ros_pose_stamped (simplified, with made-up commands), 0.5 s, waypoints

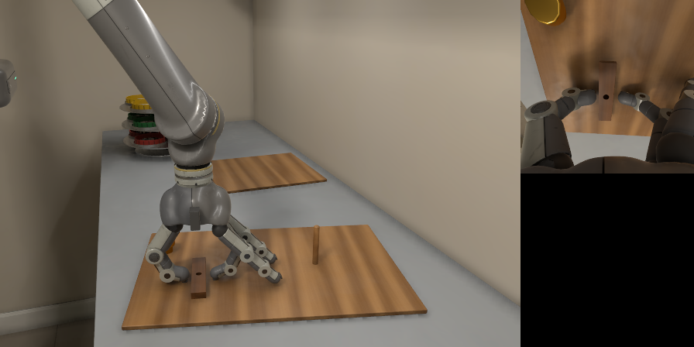R 442 -471 13, 0 0 -100, 96 -28 0, 34, tips 0 -30 158, 30 125 157, 0 28 160, -30 124 158. Base. Camera 277 -1125 434, 37 87 -33, 92 -39 -1
pose: {position: {x: 0.4418, y: -0.4705, z: 0.0126}, orientation: {x: 0.800, y: 0.600, z: 0.001, w: 0.001}}
gripper: {position: 0.0342}
thumb: {thumb_x: 0.0000, thumb_y: -0.0298, thumb_z: 0.1579}
index: {index_x: 0.0303, index_y: 0.1251, index_z: 0.1566}
middle: {middle_x: 0.0000, middle_y: 0.0277, middle_z: 0.1604}
ring: {ring_x: -0.0303, ring_y: 0.1239, ring_z: 0.1577}
base: {forward: 0.0000, left: 0.0000, turn_left: 0.000}

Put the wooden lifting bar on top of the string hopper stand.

pose: {position: {x: 0.4418, y: -0.4706, z: 0.0104}, orientation: {x: 0.800, y: 0.599, z: 0.001, w: 0.002}}
gripper: {position: 0.0201}
thumb: {thumb_x: 0.0000, thumb_y: -0.0241, thumb_z: 0.1579}
index: {index_x: 0.0303, index_y: 0.1252, index_z: 0.1569}
middle: {middle_x: 0.0000, middle_y: 0.0182, middle_z: 0.1601}
ring: {ring_x: -0.0303, ring_y: 0.1253, ring_z: 0.1571}
